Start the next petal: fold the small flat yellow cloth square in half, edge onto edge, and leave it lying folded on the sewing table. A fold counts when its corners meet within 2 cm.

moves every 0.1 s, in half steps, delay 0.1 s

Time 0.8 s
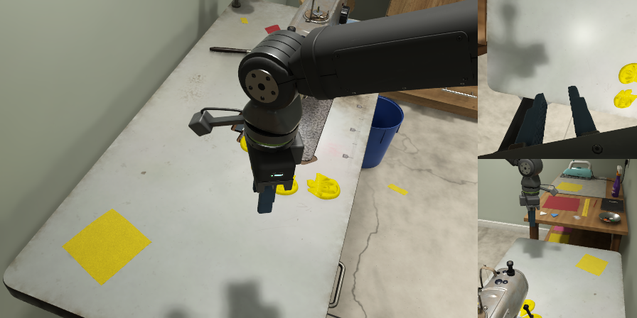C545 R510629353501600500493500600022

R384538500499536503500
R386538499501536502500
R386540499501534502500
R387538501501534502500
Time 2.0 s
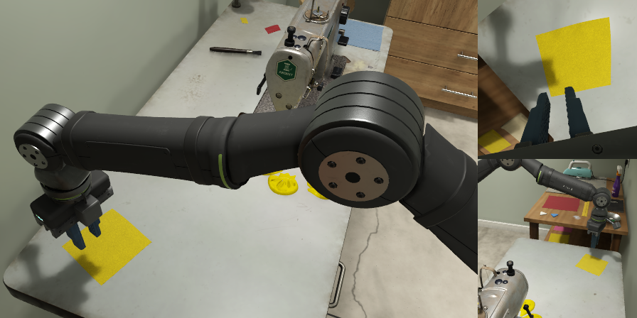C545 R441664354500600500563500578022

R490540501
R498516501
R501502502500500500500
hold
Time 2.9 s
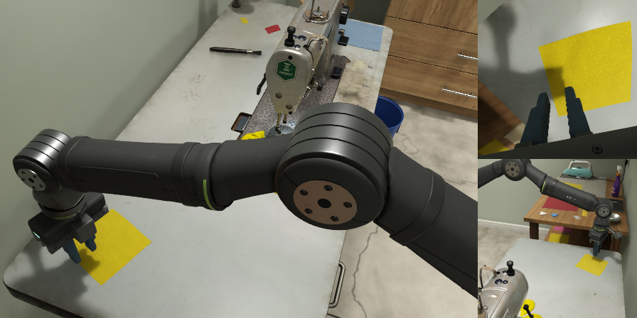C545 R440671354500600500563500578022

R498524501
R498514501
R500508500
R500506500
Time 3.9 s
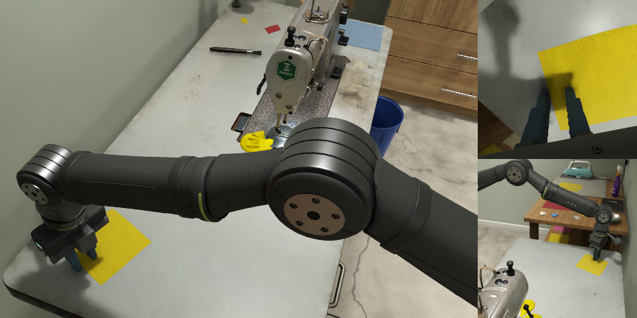C545 R439676354500600500563500578022

hold
hold
hold
hold
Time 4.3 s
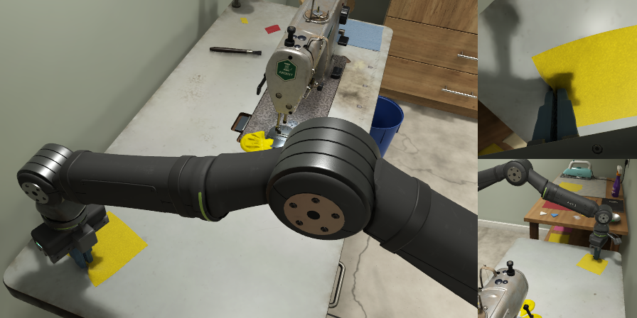C545 R439676354500600500563500578001

hold
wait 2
R503492501497498503500
R503476503494498506500
R507466508487500511500
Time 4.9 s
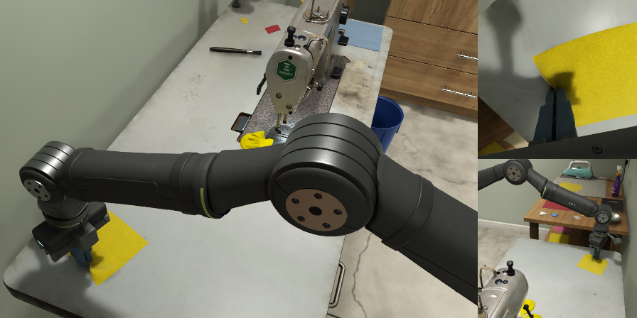C545 R440674355497600497562504578001

R510464511478500516500
R514466518473500519500
R518470524471500522500
R523478531471500522500
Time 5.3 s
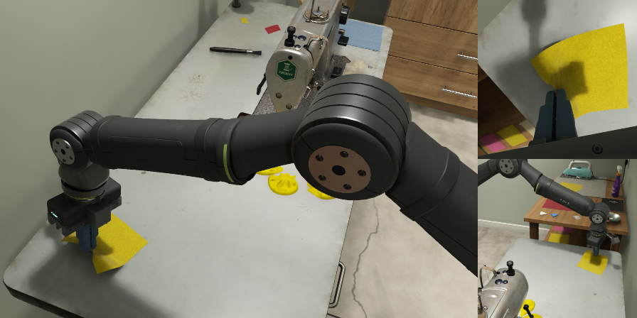C545 R443666358483596479560527575001

R526486534471500522500
R529496539471500522500
R531510538473500521500
R528522535476500518500
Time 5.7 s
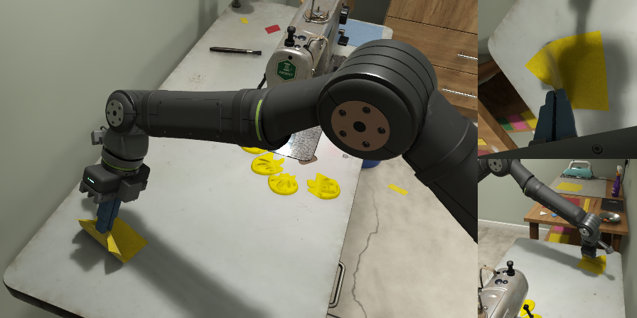C545 R449666366468586460554551567001

R525528532480500515500
R518534522485500511500
R511532513490500508500
R504520505495500504500
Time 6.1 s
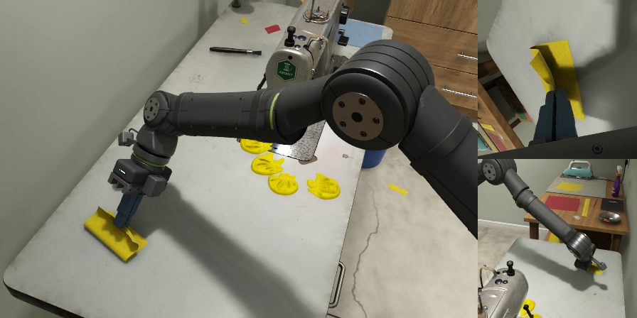C545 R453672371460577450548564560001

hold
R500500500
hold
R500500500500500500513
hold
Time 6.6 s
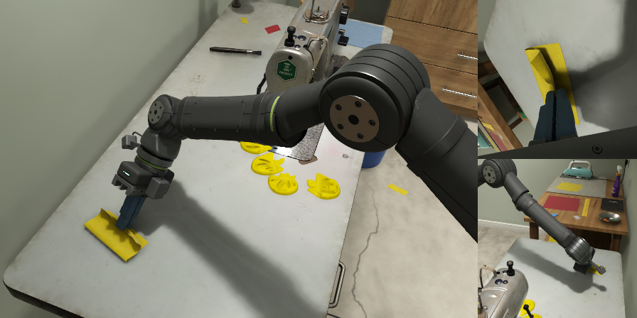C545 R454673371460577450548564560001

hold
R504490505502500499500
R511476513503500497500
R521456520510500492500
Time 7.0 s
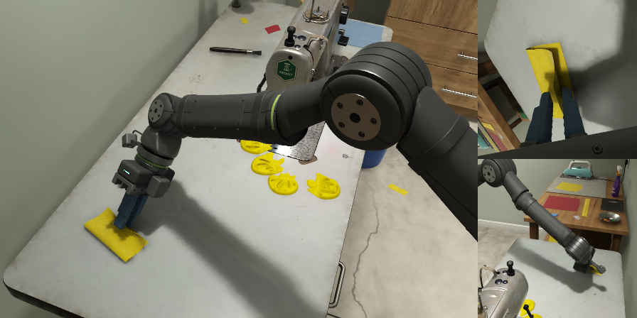C545 R455671373461578451549563560014

R531440524520500485500
R538426521525500481500
R545420517525500479500
R542426512523500480500
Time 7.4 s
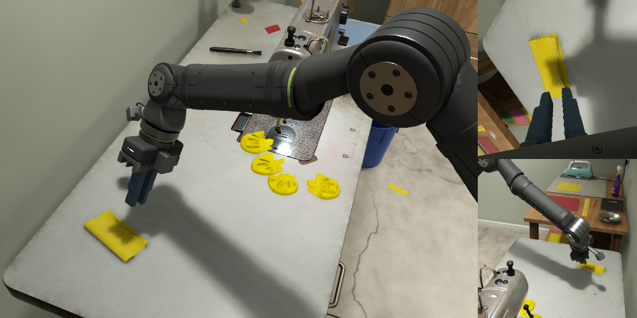C545 R463656377471589465556546569014

R532440507522500482500
R515468501513500489500
R506486500
R502502499501500497500
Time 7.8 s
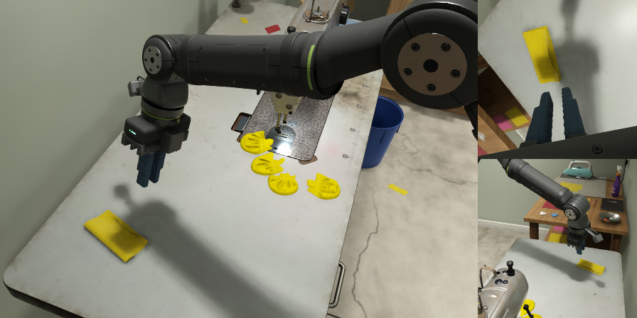C545 R467647378479594474559533573014

R500500500
hold
hold
hold
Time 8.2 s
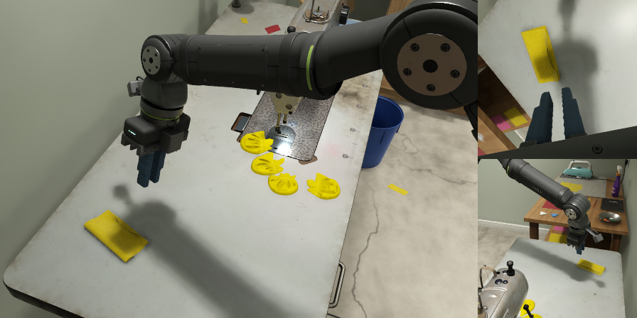C545 R467647378479595475560533573014

hold
hold
hold
hold
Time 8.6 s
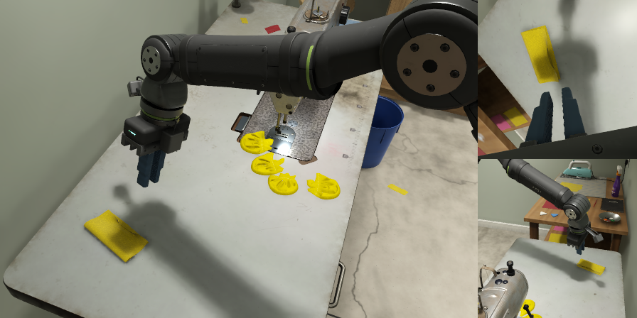C545 R467647378479595475560533573014

hold
hold
hold
hold
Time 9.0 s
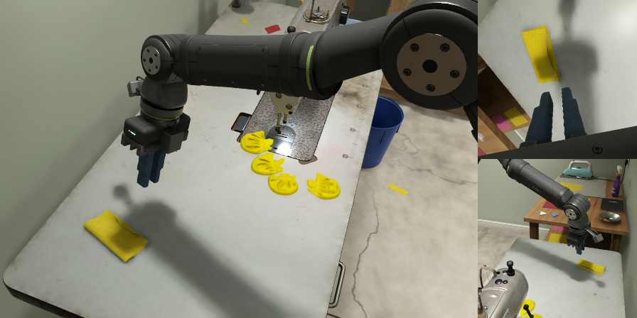C545 R467647378479595475560533573014

done
